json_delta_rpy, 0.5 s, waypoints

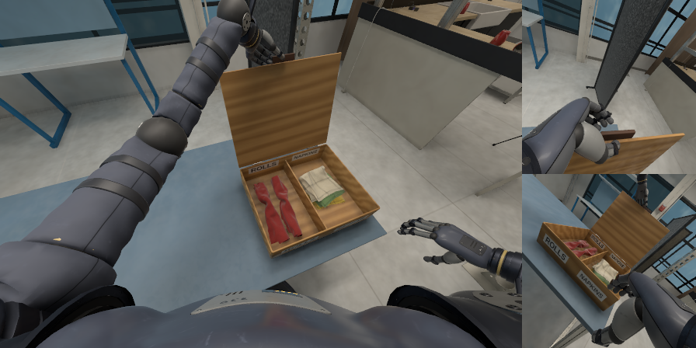R 252 -454 182, 20 16 -97, 78 57 26, 79, tips 15 0 124, 21 94 125, 4 94 125, -12 94 122, -28 95 107. L 768 -55 481, 23 -77 -59, -88 -42 21, 32, tips 15 -25 124, 21 -71 125, 4 -74 125, -12 -72 122, -27 -74 109. Base. Head 0 54. Camera 123 -1 716, 58 0 -81, 0 -100 0

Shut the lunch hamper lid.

{"right": {"position": {"x": -0.1, "y": 0.2, "z": 0.1}, "thumb": {"thumb_x": 0.1, "thumb_y": 0.1, "thumb_z": 0.0}, "index": {"index_x": -0.1, "index_y": -0.7, "index_z": 0.0}, "middle": {"middle_x": 0.1, "middle_y": -0.4, "middle_z": 0.0}, "ring": {"ring_x": -0.2, "ring_y": 0.7, "ring_z": 0.0}, "little": {"little_x": 0.5, "little_y": -0.4, "little_z": -0.5}}, "left": {"position": {"x": 2.2, "y": -8.3, "z": -5.2}, "grip": 0.33, "thumb": {"thumb_x": -0.1, "thumb_y": 1.7, "thumb_z": 0.1}, "index": {"index_x": 0.0, "index_y": 0.6, "index_z": 0.0}, "middle": {"middle_x": 0.0, "middle_y": 3.3, "middle_z": 0.0}, "ring": {"ring_x": 0.0, "ring_y": 0.9, "ring_z": 0.0}, "little": {"little_x": 0.0, "little_y": 1.4, "little_z": 0.0}}, "head": {"pan": -0.1, "tilt": 0.0}}
